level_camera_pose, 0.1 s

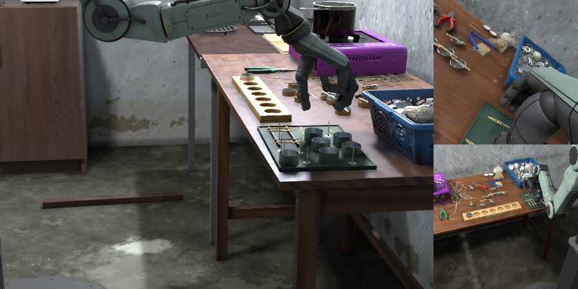R 238 407 1539, 0 100 1, 99 0 12, 52, tips 19 20 149, 31 92 150, 8 91 150, -13 48 79. Camera 480, 0 31 95, 100 -1 0
R559602635500600501599500512052t500500500i500500500m500500500r500500500

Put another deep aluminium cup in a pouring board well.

R563602623500600500599500511052
